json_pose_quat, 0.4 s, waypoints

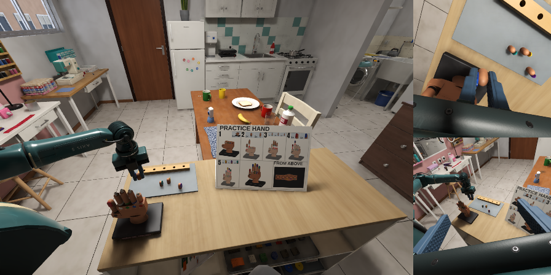R 299 -150 571, 42 84 -35, 90 -43 3, 110. L 423 411 145, 1 -1 -100, 67 -74 1, 17. Base. Camera 112 27 637, 77 25 -59, 31 -95 0
{"right": {"position": [0.299, -0.150, 0.571], "rotation": [0.293, -0.691, -0.444, -0.490], "gripper": 0.110}, "left": {"position": [0.423, 0.411, 0.145], "rotation": [0.006, 0.933, 0.360, 0.002], "gripper": 0.017}, "base": [0.000, 0.000, 0.000]}

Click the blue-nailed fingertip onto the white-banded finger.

{"left": {"position": [0.381, 0.408, 0.183], "rotation": [0.005, 0.763, 0.647, 0.004], "gripper": 0.000}}
